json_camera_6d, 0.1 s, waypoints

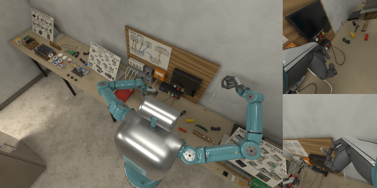R 521 -75 1053, -72 -4 70, 50 -73 47, 0, tips 18 37 106, 22 53 107, 6 46 63. L 102 31 1443, 11 72 68, -91 34 -22, 10, tips 17 -29 106, 18 -65 108, 6 -43 74. Base. Camera 1418, 1 -54 -84
{"right": {"position": [0.521, -0.075, 1.053], "rotation": [-0.486, -0.685, -0.543, 0.499, -0.728, 0.471], "gripper": 0.000, "thumb": [0.018, 0.037, 0.106], "index": [0.022, 0.053, 0.107], "middle": [0.006, 0.046, 0.063]}, "left": {"position": [0.102, 0.031, 1.443], "rotation": [0.390, 0.601, -0.698, -0.915, 0.339, -0.219], "gripper": 0.010, "thumb": [0.017, -0.029, 0.106], "index": [0.018, -0.065, 0.108], "middle": [0.006, -0.043, 0.074]}, "base": [0.000, 0.000, 0.000]}

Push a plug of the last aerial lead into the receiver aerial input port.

{"right": {"position": [0.494, -0.023, 1.006], "rotation": [-0.369, -0.828, -0.422, 0.770, -0.527, 0.359], "gripper": 0.000, "thumb": [0.021, 0.057, 0.094], "index": [0.023, 0.035, 0.095], "middle": [0.006, 0.046, 0.063]}, "left": {"position": [0.102, 0.032, 1.443], "rotation": [0.400, 0.597, -0.695, -0.910, 0.347, -0.226], "gripper": 0.011, "thumb": [0.017, -0.029, 0.107], "index": [0.017, -0.065, 0.107], "middle": [0.006, -0.044, 0.074]}, "base": [0.000, 0.000, 0.000]}
